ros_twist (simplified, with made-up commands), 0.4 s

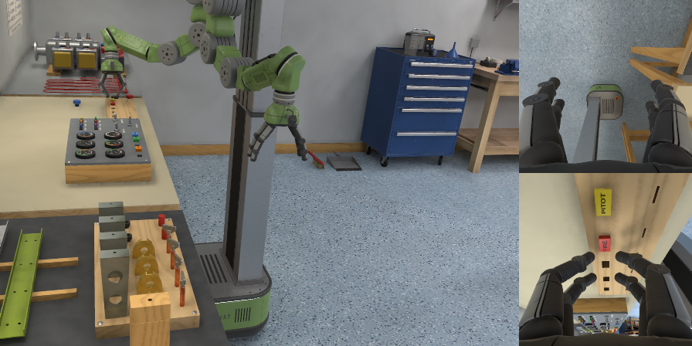R 413 -374 80, 0 34 -94, -100 0 0, 29, tips 19 -22 147, 18 22 146, -18 22 146, -18 -22 147. L 4 632 169, 0 0 -100, 100 -3 0, 126, tips 18 74 147, 18 -74 147, -18 -74 147, -18 74 147. Base. Camera 486 1888 647, -30 -88 -37, -95 29 9

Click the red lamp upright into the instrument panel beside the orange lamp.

right_twist: {linear: {x: 0.002, y: 0.002, z: -0.034}, angular: {x: 0.00, y: 0.00, z: 0.00}}
right_gripper: {position: 0.029}
right_thumb: {thumb_x: 0.000, thumb_y: 0.000, thumb_z: 0.000}
right_index: {index_x: 0.000, index_y: 0.000, index_z: 0.000}
right_middle: {middle_x: 0.000, middle_y: 0.000, middle_z: 0.000}
right_ring: {ring_x: 0.000, ring_y: 0.000, ring_z: 0.000}
left_twist: {linear: {x: 0.000, y: 0.000, z: 0.000}, angular: {x: 0.00, y: 0.00, z: 0.00}}
left_gripper: {position: 0.126}
left_thumb: {thumb_x: 0.000, thumb_y: 0.000, thumb_z: 0.000}
left_index: {index_x: 0.000, index_y: 0.000, index_z: 0.000}
left_middle: {middle_x: 0.000, middle_y: 0.000, middle_z: 0.000}
left_ring: {ring_x: 0.000, ring_y: 0.000, ring_z: 0.000}
cmd_vel: {linear: {x: 0.000, y: 0.000}, angular: {z: 0.000}}
